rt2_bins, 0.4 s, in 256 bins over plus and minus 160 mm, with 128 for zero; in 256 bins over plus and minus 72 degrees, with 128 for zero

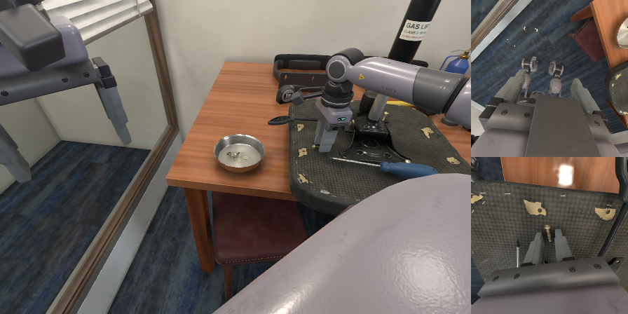R 395 -535 90, -1 0 -100, 87 -50 -1, 24. L 403 -26 319, 0 0 -100, 0 -100 0, 94. Camera 126 -49 492, 60 -44 -67, -59 -81 0

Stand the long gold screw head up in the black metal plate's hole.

0 129 128 137 130 127 120 189 128 128 128 128 128 128 0
